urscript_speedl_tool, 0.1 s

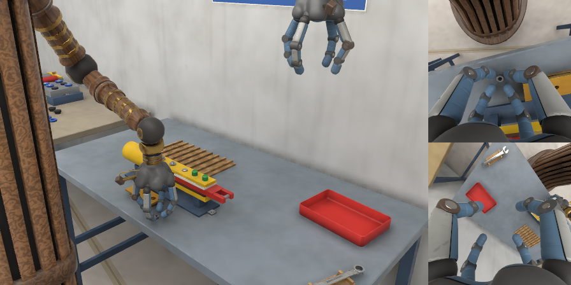R 253 211 1031, 0 100 0, -71 0 71, 102, tips 0 -61 179, 61 0 179, 0 61 179, -61 0 179. L -191 711 1128, 0 100 0, -97 0 24, 34, tips 0 26 178, 26 0 179, 0 -27 179, -27 0 179. Base. Camera 735, 0 38 92, 100 0 0

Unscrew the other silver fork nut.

speedl(in_tool([0.000, 0.000, 0.000, 0.00, 0.00, 0.00]), a=5) # right
rq_move(122) # right
set_thumb([0.000, 0.000, 0.000]) # right
set_index([0.000, 0.000, 0.000]) # right
set_middle([0.000, 0.000, 0.000]) # right
set_ring([0.000, 0.000, 0.000]) # right
speedl(in_tool([-0.023, 0.013, -0.133, -0.01, -0.01, 0.58]), a=5) # left
rq_move(212) # left
set_thumb([0.000, 0.000, 0.000]) # left
set_index([0.000, 0.000, 0.000]) # left
set_middle([0.000, 0.000, 0.000]) # left
set_ring([0.000, 0.000, 0.000]) # left
set_base([0.000, 0.000, 0.00])
